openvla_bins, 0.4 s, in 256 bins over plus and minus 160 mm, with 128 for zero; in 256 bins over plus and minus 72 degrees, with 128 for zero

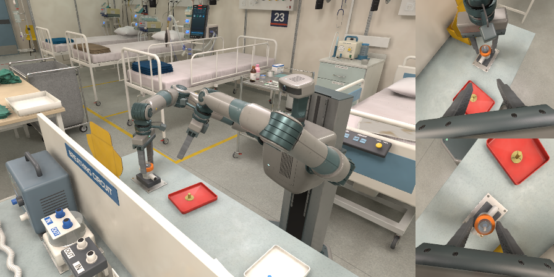R -268 124 1269, -1 90 44, -24 43 -87, 64. L -103 52 1185, -43 78 45, 15 -43 89, 70. Base. Camera 755, 1 -90 -44

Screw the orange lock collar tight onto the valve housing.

128 128 128 128 53 92 128 128 128 128 128 128 128 139 128 128 128
